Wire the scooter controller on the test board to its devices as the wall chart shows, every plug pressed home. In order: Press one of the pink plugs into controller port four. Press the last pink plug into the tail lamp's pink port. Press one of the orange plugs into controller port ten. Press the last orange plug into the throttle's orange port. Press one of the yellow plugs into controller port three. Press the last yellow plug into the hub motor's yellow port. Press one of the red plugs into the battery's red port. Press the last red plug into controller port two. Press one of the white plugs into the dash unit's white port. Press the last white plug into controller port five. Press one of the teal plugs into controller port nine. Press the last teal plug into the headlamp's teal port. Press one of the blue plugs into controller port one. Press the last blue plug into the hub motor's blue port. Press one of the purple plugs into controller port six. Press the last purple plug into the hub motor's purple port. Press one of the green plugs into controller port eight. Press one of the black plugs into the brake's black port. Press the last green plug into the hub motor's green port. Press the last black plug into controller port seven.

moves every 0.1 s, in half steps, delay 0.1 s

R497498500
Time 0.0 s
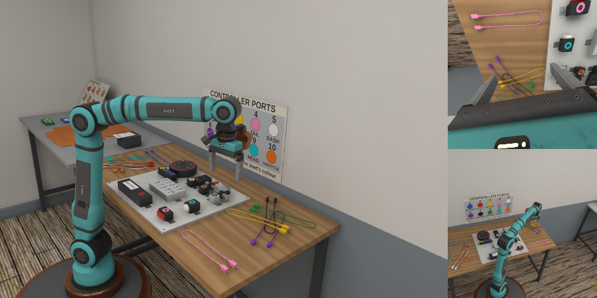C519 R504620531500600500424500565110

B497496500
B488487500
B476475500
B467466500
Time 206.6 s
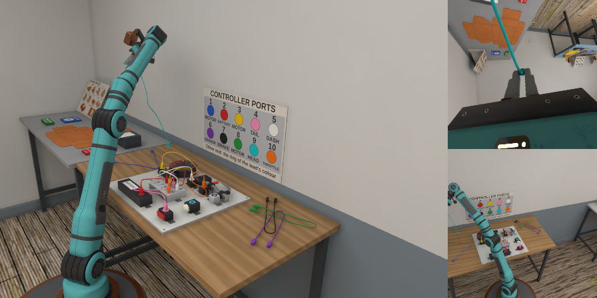C519 R370544722425560529464500407012

R506478489500506500500
R503486492
hold
hold
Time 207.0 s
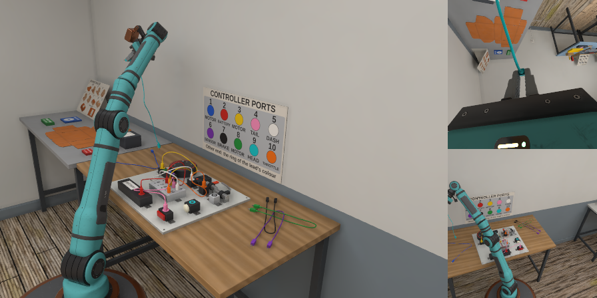C519 R372540721426560531461500408012

hold
hold
hold
hold
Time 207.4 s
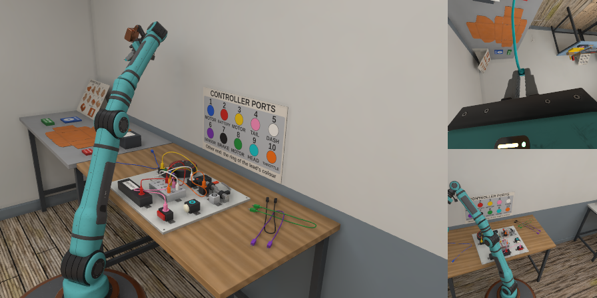C519 R372540721426560531461500408012

hold
hold
hold
hold
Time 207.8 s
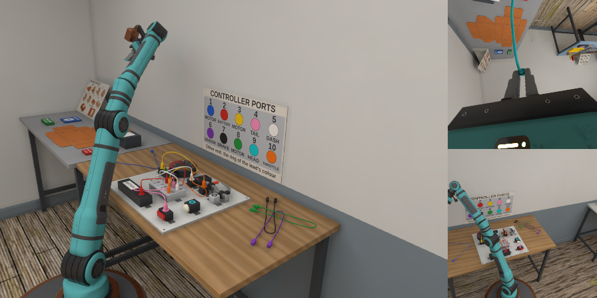C519 R372540721426560531461500408012

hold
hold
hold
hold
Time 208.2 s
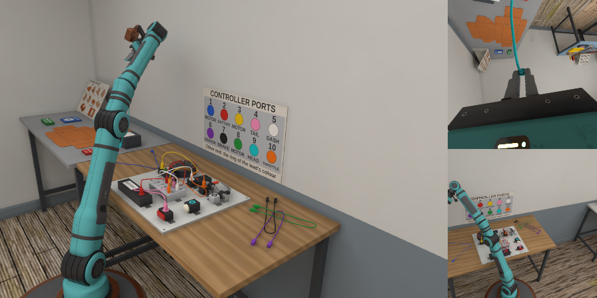C519 R372540721426560531461500408012

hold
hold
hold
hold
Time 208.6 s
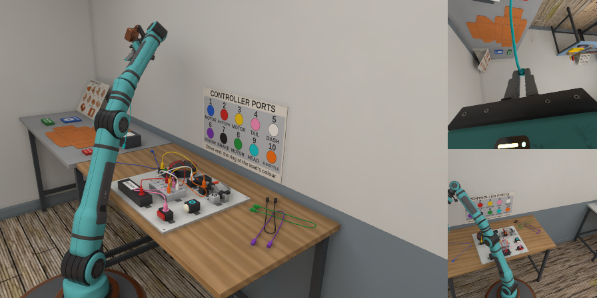C519 R372540721426560531461500408012

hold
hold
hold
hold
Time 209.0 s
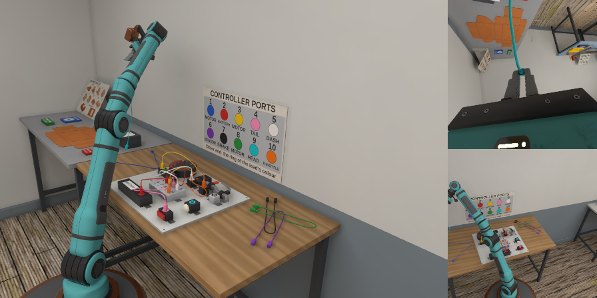C519 R372540721426560531461500408012

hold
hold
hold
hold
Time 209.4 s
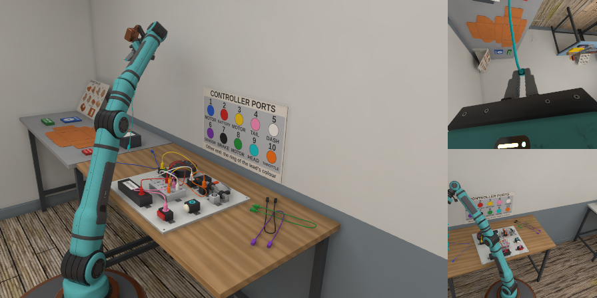C519 R372540721426560531461500408012

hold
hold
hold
R498496490
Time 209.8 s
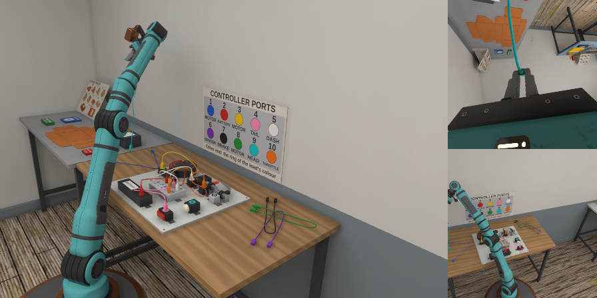C519 R372540721426560531461500408012

R496496485501500497500
R491494473500500496500
R489494463499500494500
R484496452497500493500
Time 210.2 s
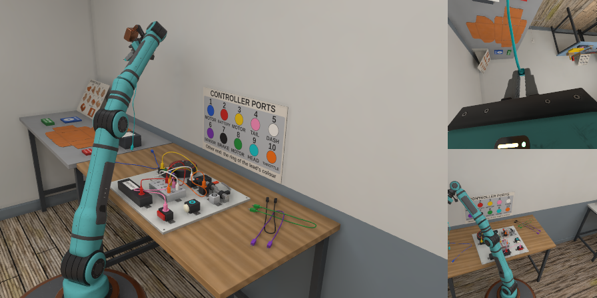C519 R371540719427561531461500408012

R479496441497498493500
R477496436496498491500
R474498433496498491500
R475500435497496493500
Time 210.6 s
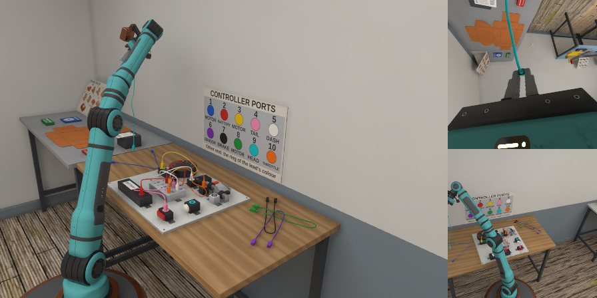C519 R368540712429564530461500408012

R475504435497496493500
R477512440496494491500
R482522445495492489500
R486538449495490487500
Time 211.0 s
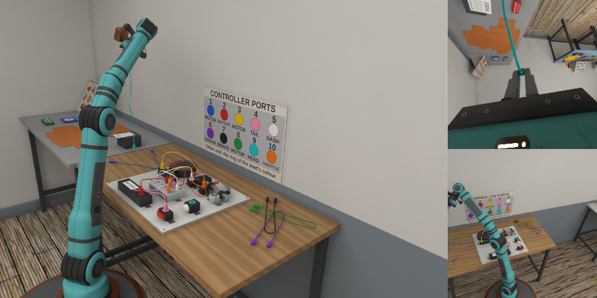C519 R364541704431567528463500407012

R493554455494490483500
R506576449493490481500
R521594439493492479500
R544610419494494481500
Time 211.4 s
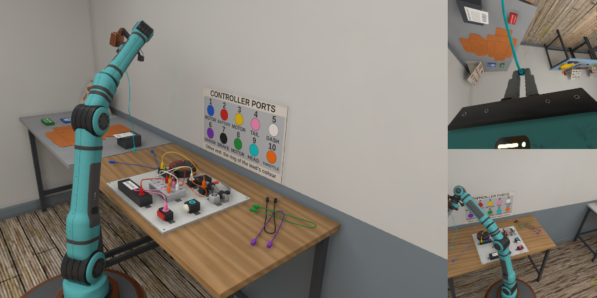C519 R363550696436573521468500405012

R564620399496496482500
R581622380497496484500
R593620368496498487500
R597616361495498483500
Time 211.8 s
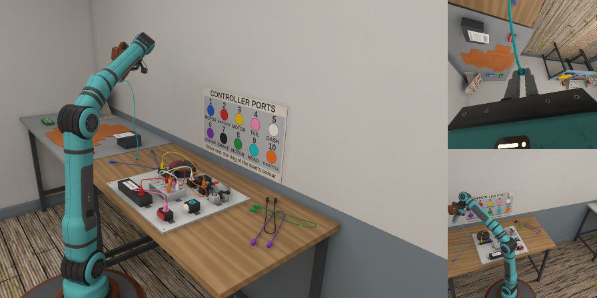C519 R371566684441578519470500404012

R601614358492500475500
R603614356489500464500
R604614354486500452500
R606614353481500443500
